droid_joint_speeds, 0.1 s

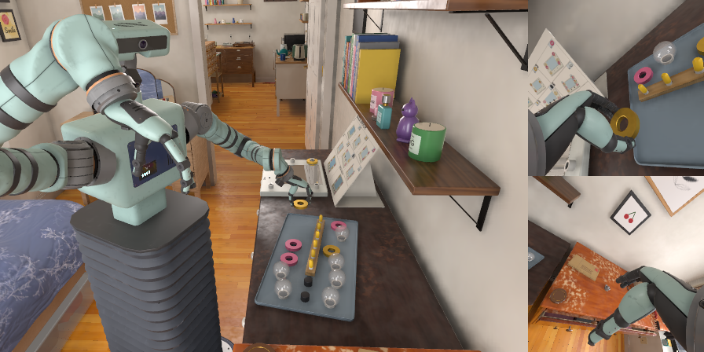R joints 97 89 -49 100 132 -116 75, 453 -331 493, 0 0 -100, 100 0 0, 81, tips 13 -10 103, 18 89 104, 3 90 105. L joints 4 55 -13 130 58 -120 119, 375 371 70, 1 0 -100, -72 -70 0, 46, tips 14 -11 105, 18 -72 107, 4 -68 105. Torso joints 301. Base. Camera 810 -661 713, -44 79 -43, 88 48 -2

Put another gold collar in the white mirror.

[-0.01, -0.01, 0.00, -0.01, -0.01, 0.01, -0.01, 0.00, 0.000, 0.000, 0.000, 0.000, 0.000, 0.000, 0.000, 0.000, 0.000, -0.49, 0.19, 0.74, 0.10, 0.60, -0.52, 0.66, 0.61, 0.000, 0.000, 0.000, 0.000, 0.000, 0.000, 0.000, 0.000, 0.000, 0.000, 0.000, 0.000, 0.00]
